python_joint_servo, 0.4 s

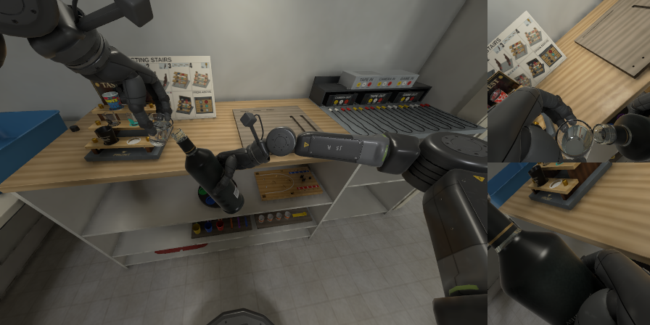R joints 103 41 -97 105 -61 35 -130, 451 28 75, -51 68 -53, 86 44 -27, 58, tips 13 11 124, 20 84 125, 4 85 126, -13 89 122, -28 99 105. L joints 110 36 -58 106 80 -102 57, 478 115 251, 0 -8 -100, -98 17 -1, 39, tips 15 -19 124, 24 -74 125, 7 -72 125, -11 -43 56, -22 -42 51. Torso joints 206. Base. Head -9 34. Camera 147 -13 418, 73 -12 -67, -15 -99 2
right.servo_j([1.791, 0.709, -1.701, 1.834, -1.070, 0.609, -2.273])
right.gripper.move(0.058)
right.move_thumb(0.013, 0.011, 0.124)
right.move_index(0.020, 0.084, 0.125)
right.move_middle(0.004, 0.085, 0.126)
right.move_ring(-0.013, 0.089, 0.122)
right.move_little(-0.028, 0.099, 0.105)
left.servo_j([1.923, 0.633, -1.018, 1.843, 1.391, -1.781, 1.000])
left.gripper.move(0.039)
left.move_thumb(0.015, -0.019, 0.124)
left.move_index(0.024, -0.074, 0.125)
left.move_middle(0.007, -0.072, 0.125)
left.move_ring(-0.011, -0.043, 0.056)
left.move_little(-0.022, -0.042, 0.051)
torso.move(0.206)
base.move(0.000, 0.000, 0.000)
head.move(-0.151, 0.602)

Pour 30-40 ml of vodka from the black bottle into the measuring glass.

right.servo_j([1.797, 0.708, -1.704, 1.833, -1.073, 0.614, -2.270])
right.gripper.move(0.043)
right.move_thumb(0.019, 0.048, 0.116)
right.move_index(0.020, 0.061, 0.122)
right.move_middle(0.005, 0.071, 0.124)
right.move_ring(-0.013, 0.083, 0.121)
left.servo_j([1.967, 0.627, -1.081, 1.835, 1.400, -1.773, 0.995])
left.gripper.move(0.025)
left.move_thumb(0.016, -0.037, 0.120)
left.move_index(0.023, -0.063, 0.124)
left.move_middle(0.007, -0.065, 0.123)
left.move_ring(-0.010, -0.043, 0.056)
torso.move(0.208)
head.move(-0.152, 0.600)
